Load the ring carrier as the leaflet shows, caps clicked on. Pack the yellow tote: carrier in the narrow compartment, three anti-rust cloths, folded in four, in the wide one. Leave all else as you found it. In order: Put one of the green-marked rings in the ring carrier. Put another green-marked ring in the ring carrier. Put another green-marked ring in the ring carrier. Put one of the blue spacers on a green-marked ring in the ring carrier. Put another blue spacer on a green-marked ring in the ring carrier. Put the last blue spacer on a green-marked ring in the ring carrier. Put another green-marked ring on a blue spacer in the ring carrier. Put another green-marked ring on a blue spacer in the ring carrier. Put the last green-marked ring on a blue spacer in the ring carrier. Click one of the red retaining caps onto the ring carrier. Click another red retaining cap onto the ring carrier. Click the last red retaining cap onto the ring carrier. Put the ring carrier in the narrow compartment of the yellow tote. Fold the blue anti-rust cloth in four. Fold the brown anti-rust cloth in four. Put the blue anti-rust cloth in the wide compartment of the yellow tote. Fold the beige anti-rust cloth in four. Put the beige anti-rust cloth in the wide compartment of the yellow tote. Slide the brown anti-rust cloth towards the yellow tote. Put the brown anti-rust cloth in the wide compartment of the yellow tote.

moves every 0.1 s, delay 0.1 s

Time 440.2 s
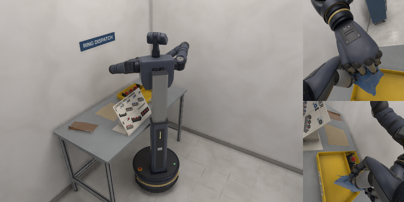C531 R494754778499599514401500488000t515539624i521551625m507550626r488548622l472549609e586665786 L491754795500600497401500487000t515460624i522447626m504449625r487453621l473451609e406710746

hold
hold
hold
hold
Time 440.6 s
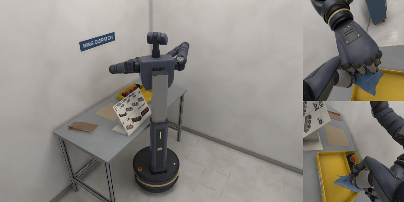C531 R494754778498599514401500488000t515539624i521551625m507550626r488548622l472549609e586665786 L491754796500600497401500488000t515460624i522447626m504449625r487453621l473451609e406710746

hold
hold
hold
R500501501500499500500 L499501501500499500500
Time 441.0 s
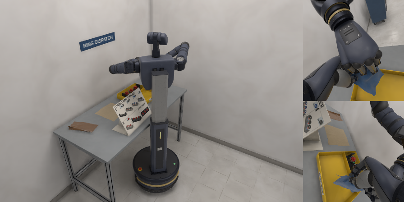C531 R494754778498599514401500488000t515539624i521551625m507550626r488548622l472549609e586665786 L491754795500600497401500488000t515460624i522447626m504449625r487453621l473451609e406710746

R500502502500497500500 L499501501500497500500
R501502502500496500500e497494500 L498502501500496500500
R502503503500494500500e498495500 L497503502500494500500
R502505504500492500500e494494500 L497505503500493500500
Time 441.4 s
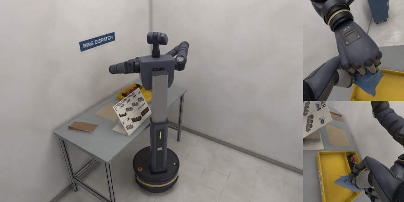C531 R494754779498599514401500484000t515539624i521551625m507550626r488548622l472549609e585663786 L490755796500600497401500484000t515460624i522447626m504449625r487453621l473451609e406710746

R502506506500492500500e493494500 L497506504500492500500
R501506507500491500500e499504501 L496506505500490500500
R501505507500490500500e508520502 L496505505500490500500
R502506507500490500500 L496506504500490500500
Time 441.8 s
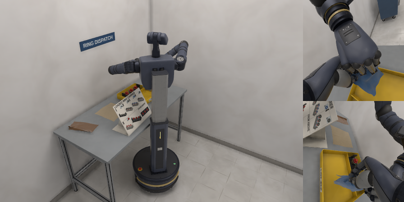C531 R495757781496599513404500472000t515539624i521551625m507550626r488548622l472549609e583662786 L489757797501600497404500472000t515460624i522447626m504449625r487453621l473451609e404711744

R503506506500490500500 L497506504500490500500
R503506506500490500500 L496507504500490500500
R502507506500490500500 L496507504500490500500
R502508507500490500500 L496507504500490500500
